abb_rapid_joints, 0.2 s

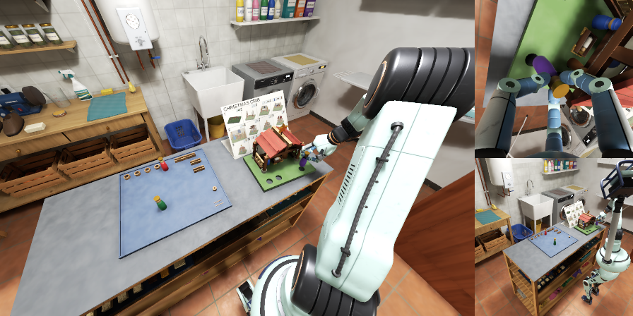R joints 59 26 106 43 47 -85, 344 -381 138, 40 13 -91, 91 -10 39, 16, tips 0 -14 146, 15 9 146, -13 8 146. Torso joints 292. Base. Camera 41 171 684, 60 -33 -73, -48 -87 0
MoveAbsJ [58.7,26.2,105.6,43.2,46.9,-84.9], vmax, fine, tool0;
g_MoveTo 15.6;
Set_thumb [0.0,-13.9,146.3];
Set_index [15.2,9.2,146.1];
Set_middle [-13.4,8.1,146.2];
Set_torso [291.9];
Set_base [0.0,0.0,0.0];

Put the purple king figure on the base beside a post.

MoveAbsJ [59.2,29.6,104.7,45.0,44.9,-87.8], vmax, fine, tool0;
g_MoveTo 0.6;
Set_thumb [0.0,-5.7,142.3];
Set_index [5.0,3.8,141.7];
Set_middle [-1.5,0.1,139.2];
Set_base [0.0,0.1,0.0];
